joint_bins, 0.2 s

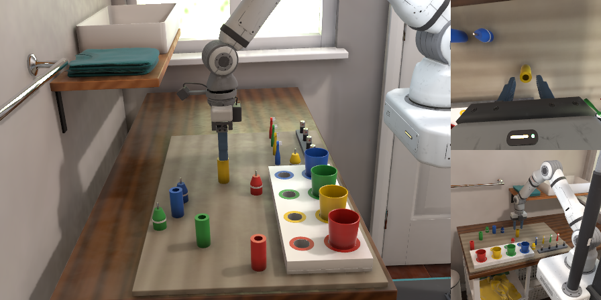R joints -13 44 97 0 39 14, 615 128 94, 1 0 -100, -1 -100 0, 44. Torso joints 564. Base. Camera 606 1225 570, 0 -92 -40, -100 1 -4

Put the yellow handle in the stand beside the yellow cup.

128 133 128 128 122 128 102 128 128 128 128
